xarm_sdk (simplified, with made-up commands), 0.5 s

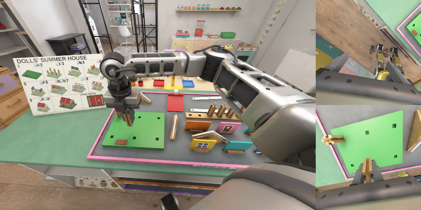R 420 -49 123, 0 0 -100, -47 -88 0, 21. L 243 322 318, 0 0 -100, 0 -100 0, 110. Base. Head -25 42. Camera 116 -35 444, 67 -32 -67, -42 -91 0
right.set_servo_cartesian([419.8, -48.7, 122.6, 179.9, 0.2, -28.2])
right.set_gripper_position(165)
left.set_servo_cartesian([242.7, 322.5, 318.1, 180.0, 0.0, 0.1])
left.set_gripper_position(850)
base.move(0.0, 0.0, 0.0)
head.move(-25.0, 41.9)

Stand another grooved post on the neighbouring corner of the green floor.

right.set_servo_cartesian([430.7, 36.2, 98.5, 180.2, 0.1, -28.2])
right.set_gripper_position(3)
left.set_servo_cartesian([242.6, 322.5, 318.2, 180.0, 0.0, 0.1])
